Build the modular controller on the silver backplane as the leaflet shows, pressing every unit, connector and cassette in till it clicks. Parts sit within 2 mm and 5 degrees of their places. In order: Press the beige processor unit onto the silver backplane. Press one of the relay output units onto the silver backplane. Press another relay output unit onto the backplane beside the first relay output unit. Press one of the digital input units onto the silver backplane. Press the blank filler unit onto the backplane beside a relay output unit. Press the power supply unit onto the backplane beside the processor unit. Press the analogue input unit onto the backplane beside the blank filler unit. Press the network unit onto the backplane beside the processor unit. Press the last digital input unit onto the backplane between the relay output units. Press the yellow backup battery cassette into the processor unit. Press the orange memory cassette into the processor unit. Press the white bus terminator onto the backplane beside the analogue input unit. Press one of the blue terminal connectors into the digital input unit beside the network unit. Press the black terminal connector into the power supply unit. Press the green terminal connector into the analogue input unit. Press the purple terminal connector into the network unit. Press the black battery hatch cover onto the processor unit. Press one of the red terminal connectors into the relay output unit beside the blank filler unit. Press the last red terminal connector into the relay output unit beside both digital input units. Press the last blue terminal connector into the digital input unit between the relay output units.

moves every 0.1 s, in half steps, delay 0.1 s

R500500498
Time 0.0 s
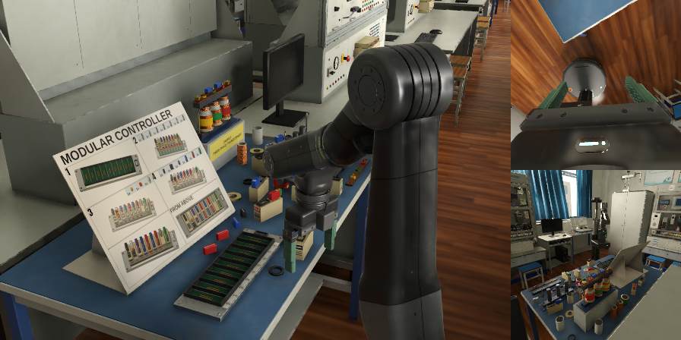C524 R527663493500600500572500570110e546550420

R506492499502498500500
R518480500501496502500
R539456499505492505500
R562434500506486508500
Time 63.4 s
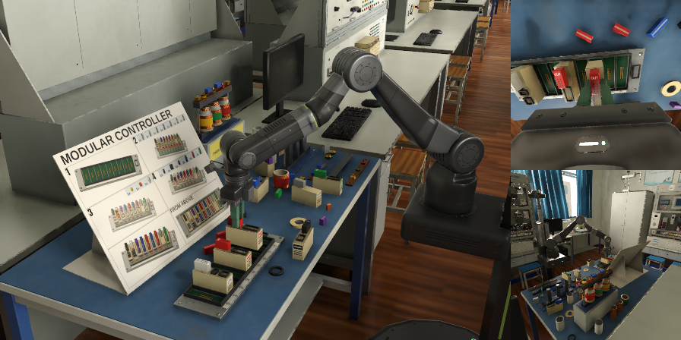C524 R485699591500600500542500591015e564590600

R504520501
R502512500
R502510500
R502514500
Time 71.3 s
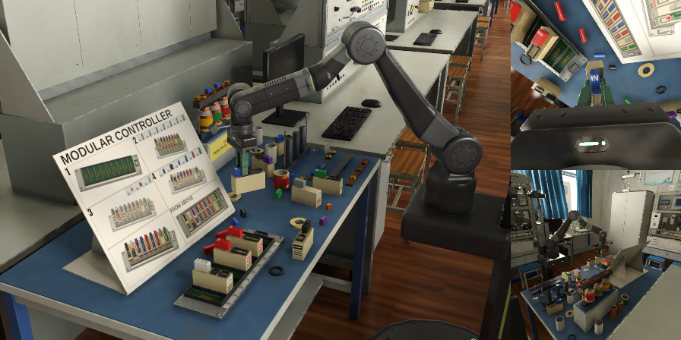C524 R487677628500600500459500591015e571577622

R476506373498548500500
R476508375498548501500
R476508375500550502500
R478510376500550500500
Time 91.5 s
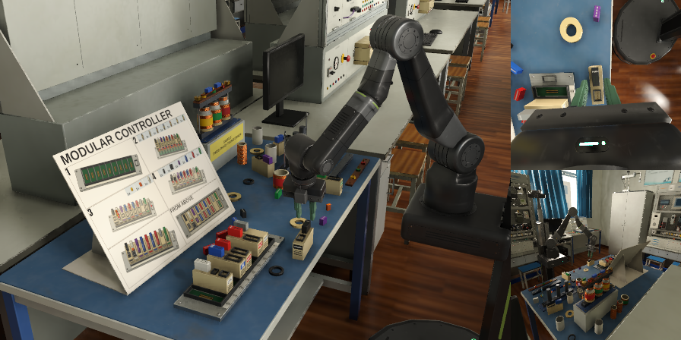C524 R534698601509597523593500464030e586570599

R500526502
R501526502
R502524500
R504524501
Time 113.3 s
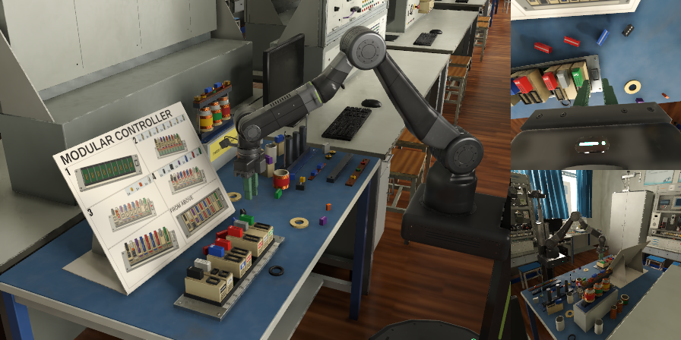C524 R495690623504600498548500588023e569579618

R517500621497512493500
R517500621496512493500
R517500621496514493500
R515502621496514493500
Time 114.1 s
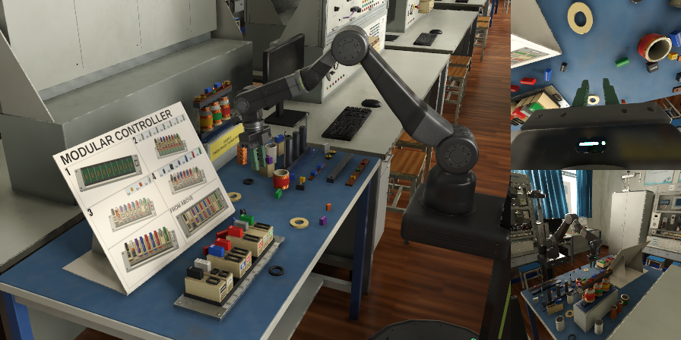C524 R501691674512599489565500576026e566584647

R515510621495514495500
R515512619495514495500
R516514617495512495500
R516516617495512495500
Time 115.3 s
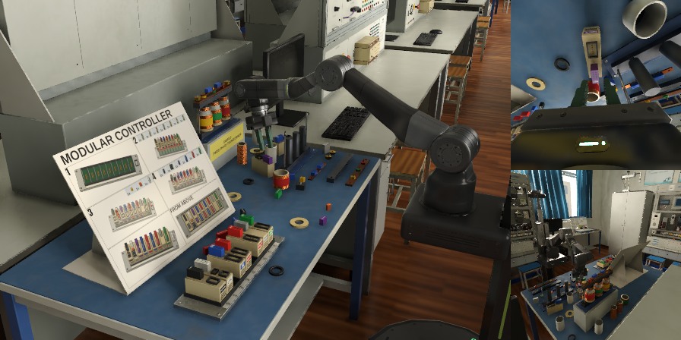C524 R508698730518596477579500561029e561613682

hold
hold
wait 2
R501498496
hold
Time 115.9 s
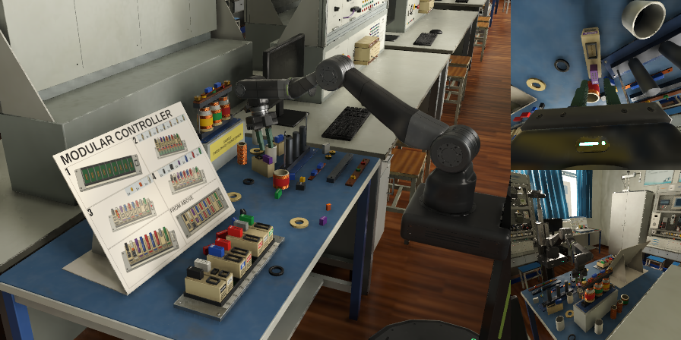C524 R508698731518596477579500561029e561613682

R501498496
hold
hold
R500506498
R499516498
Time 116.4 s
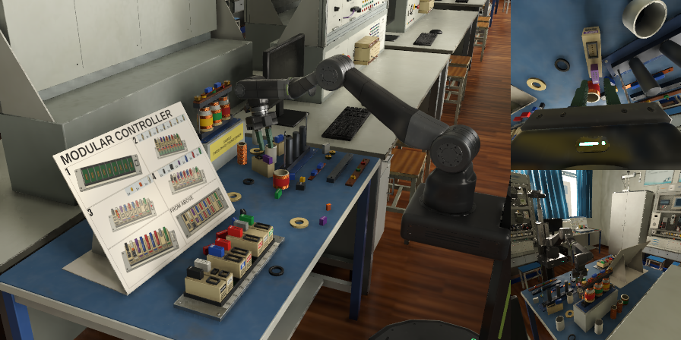C524 R508698730518596477579500561029e561613682

R499524498
R499526498500498500500
R500526498
R502526499500500500500
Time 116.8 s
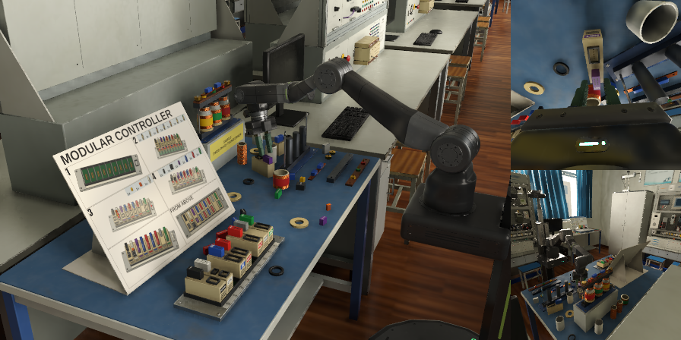C524 R507703730518596477579500561029e560615683

R502524499
R502520499
R500510498
hold
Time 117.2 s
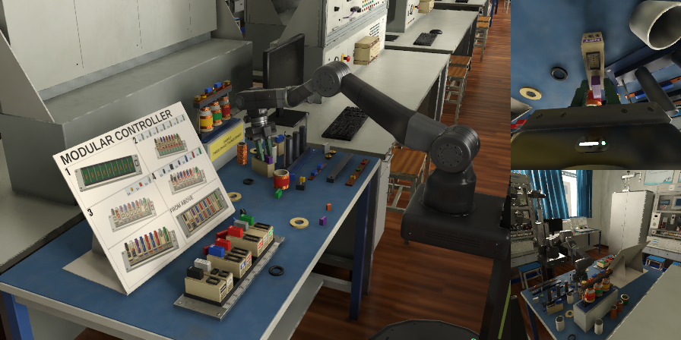C524 R507708730518596477579500561029e559618683

hold
R502498499500500500471
hold
hold
hold
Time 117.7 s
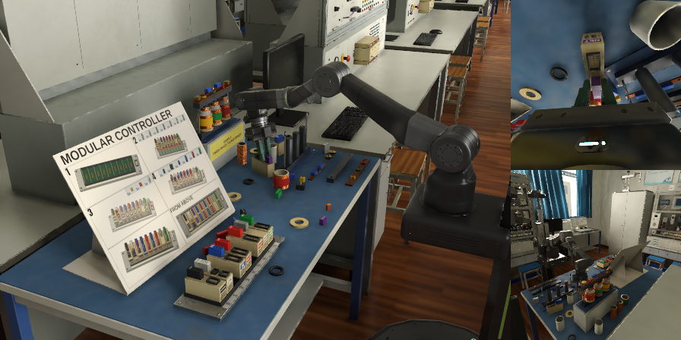C524 R507708730518596477579500561015e559618683

hold
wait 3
R500482498
R500462498
R500428498
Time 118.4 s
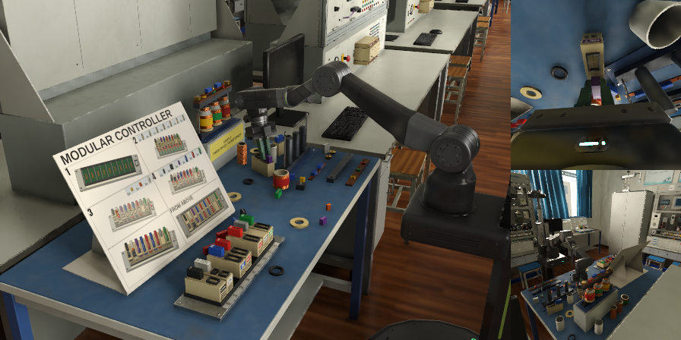C524 R507707730518596477579500561015e559618683

R503400497500498500500
R501384488500484500500
R499386471500468500500
R490414436500450500500
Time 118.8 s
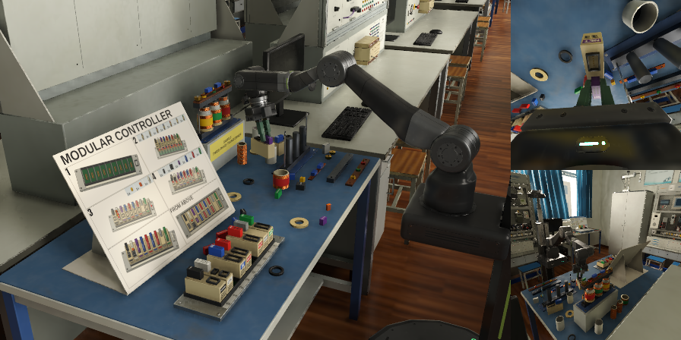C524 R507689729519596478576500565015e562609680

R486448404500436500500
R481478387500430498500
R480492382500430500500
R479498380500430500500
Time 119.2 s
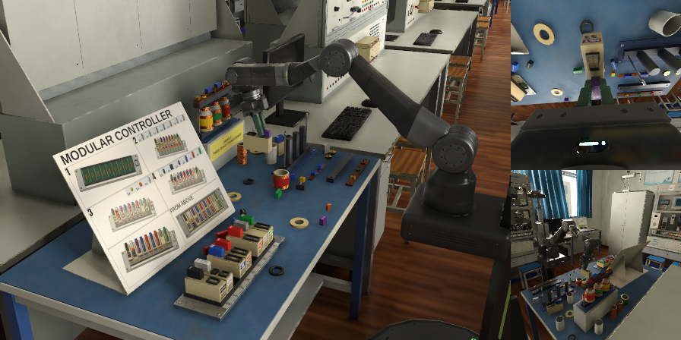C524 R504676711527596488542500591015e562597666

R481498380500430500500
R478498382500430500500
R478498382500430500500
R478498382500430500500
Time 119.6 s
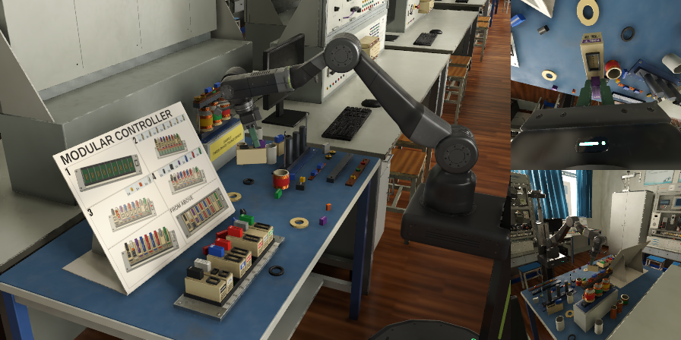C524 R498676683529596505484500599015e562589648

R476500381500430502500
R476500383500430502500
R476500383500430500500
R476500381500430500500
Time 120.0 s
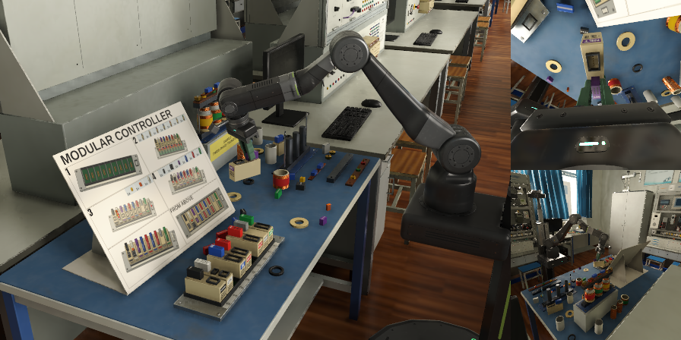C524 R493676658522596519436500577015e563585631

R475502381498430500500
R475504381498430500500
R475504381500430502500
R475504379500430502500
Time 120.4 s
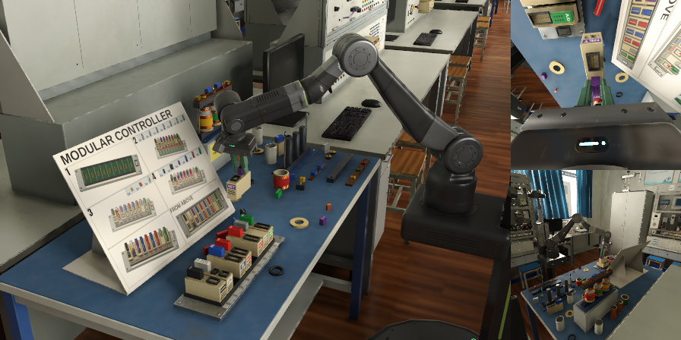C524 R487677635513596527409501540015e565584616

R475504381500430502500
R473506379498430500500
R473506379498430500500
R475506379500428502500
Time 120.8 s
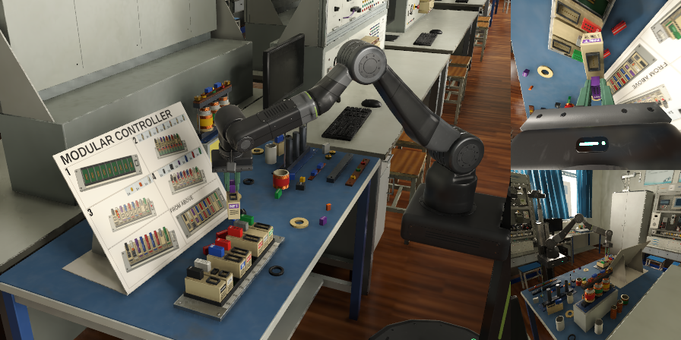C524 R480679605496596529402501483015e567585603

R475506377500428502500
R476506375498430501500
R475508377498430501500
R476508383500434500500
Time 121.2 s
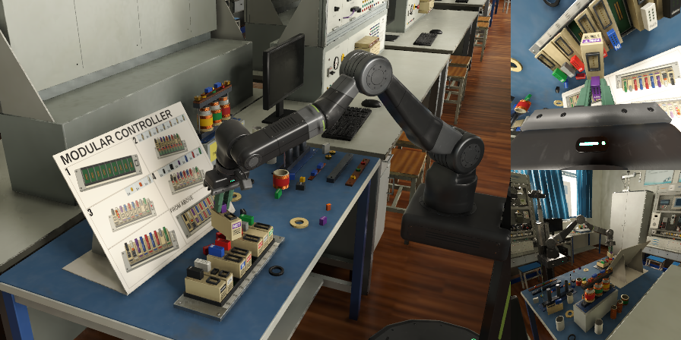C524 R474681579481596522424500435015e568589591

R478508392500440500500
R485506423498456501500
R494502455498474501500
R498498481498488500500
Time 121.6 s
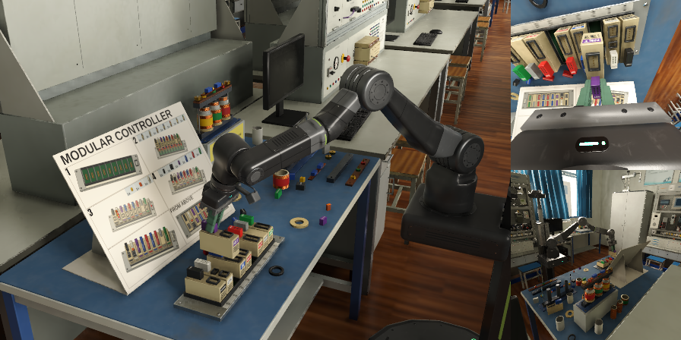C524 R470683559474596514454500411015e567596582

R500496490500494500500
hold
hold
hold
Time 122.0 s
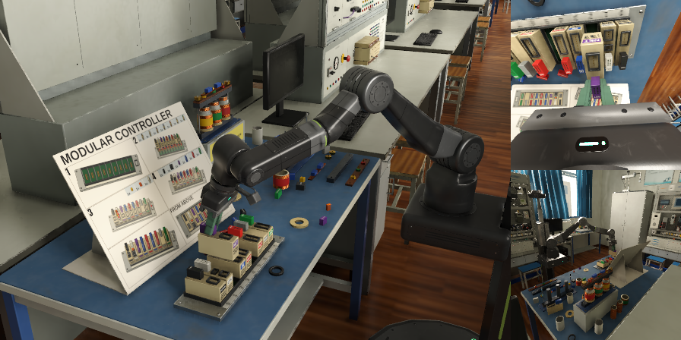C524 R470683557474596513458500409015e567597581

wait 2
R503498503
R503498505
hold
R503496503
R504496501
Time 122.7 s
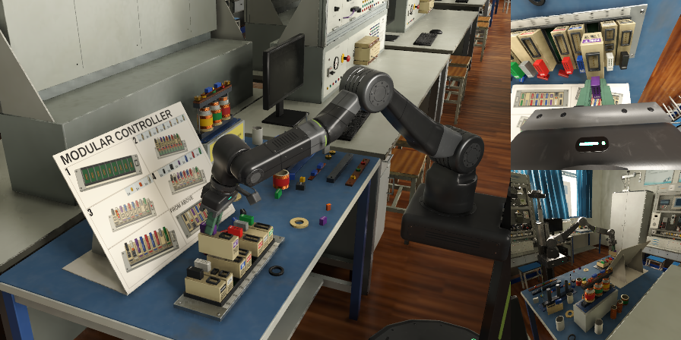C524 R470683557474596513458500409015e567597581

hold
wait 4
R502506500
R502516500
R502536500
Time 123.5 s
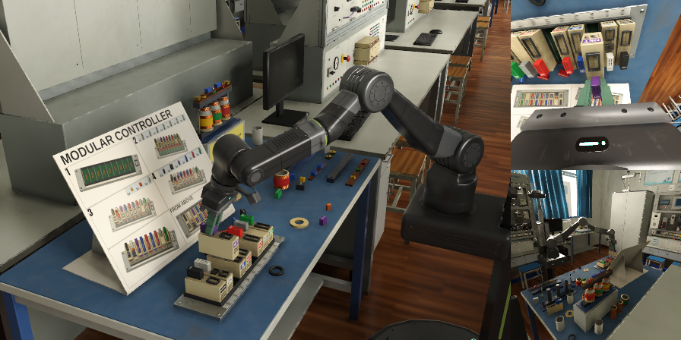C524 R470684557474596512458500409015e567597581

R504550501
R502558500
R502554500
R504544501
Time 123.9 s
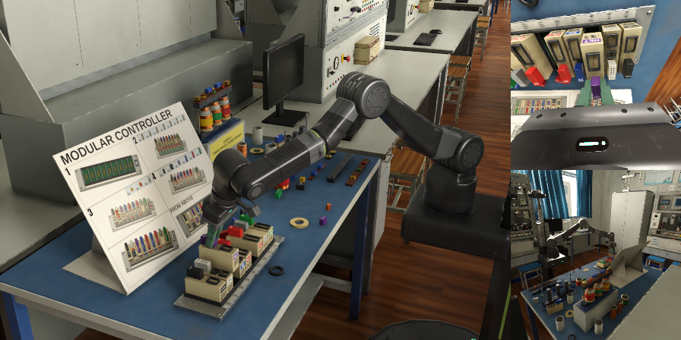C524 R470694557474596513458500409015e565601580

R504526501
R504516501
R502512500
R502510500
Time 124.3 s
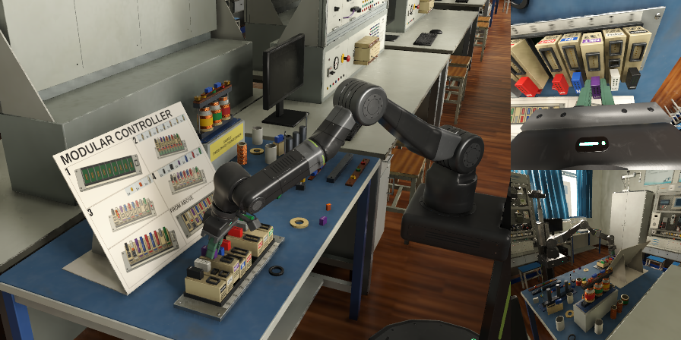C524 R470701557474596513458500409015e563604579

R502512500
R504516501
R502518500
R502516500
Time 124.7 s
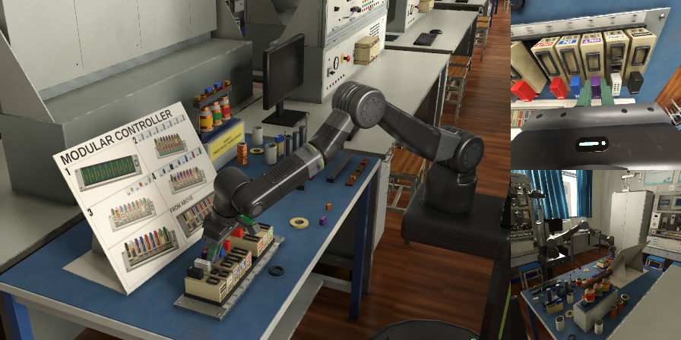C524 R470705557474596513458500409015e562606578

R502522500
hold
R502522500
hold
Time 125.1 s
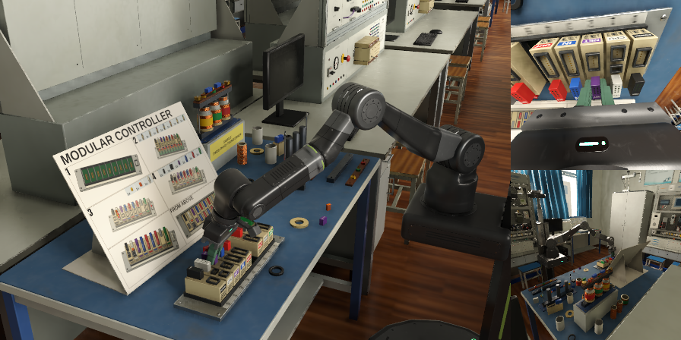C524 R470705557473596512458500409015e562607578

hold
R502510500
R502500500500500500510
R502498500500500500508
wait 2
